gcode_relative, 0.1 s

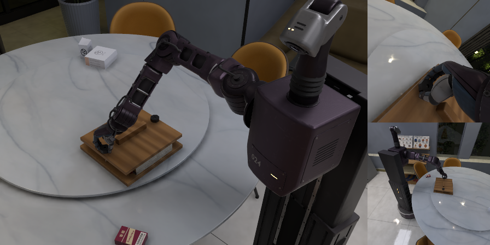R 313 -565 87, 0 0 -100, 50 -87 0, 26, tips 14 20 104, 20 59 105, 5 58 105, -8 34 49, -18 34 45. Base. Camera 625 412 1020, -43 -65 -63, -84 54 2

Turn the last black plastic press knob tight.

G91 G1 X-0.5 Y-0.1 Z-0.1 A0.0 B0.0 C-11.9 S11.6
